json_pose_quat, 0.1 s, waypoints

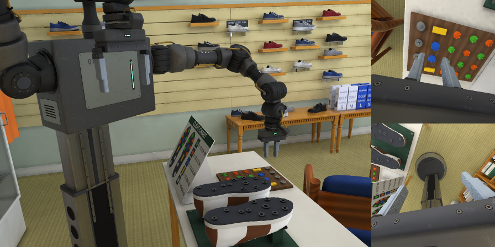R 366 -124 1356, 0 0 -100, 0 -100 0, 110. L 417 580 941, -1 0 -100, -61 -79 1, 34. Base. Camera 908 -529 1442, -64 72 -28, 76 65 -5
{"right": {"position": [0.366, -0.124, 1.356], "rotation": [0.000, -1.000, 0.000, 0.000], "gripper": 0.110}, "left": {"position": [0.417, 0.580, 0.941], "rotation": [0.002, 0.946, -0.324, -0.006], "gripper": 0.034}, "base": [0.000, 0.000, 0.000]}

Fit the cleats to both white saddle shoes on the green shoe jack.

{"right": {"position": [0.366, -0.125, 1.355]}, "left": {"position": [0.413, 0.590, 0.919], "rotation": [0.000, 0.946, -0.324, -0.003]}, "base": [0.000, 0.000, -0.001]}
